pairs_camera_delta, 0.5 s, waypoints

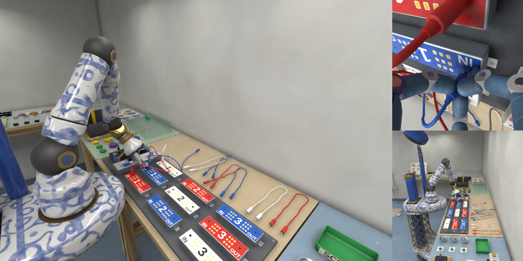R -226 161 895, 59 78 23, -13 -18 97, 7, tips 0 -12 132, 8 4 129, -10 9 132. Base. Camera 538, 1 -93 -37

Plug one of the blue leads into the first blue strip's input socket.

position x=-4 y=+4 z=+3 rotation rx=+0.7 ry=-0.9 rz=+1.2 grip=-7 thumb thumb_x=+0 thumb_y=+7 thumb_z=-5 index index_x=-1 index_y=-1 index_z=-1 middle middle_x=+8 middle_y=-8 middle_z=-7 | base forward=+0 left=+0 turn_left=+0.0
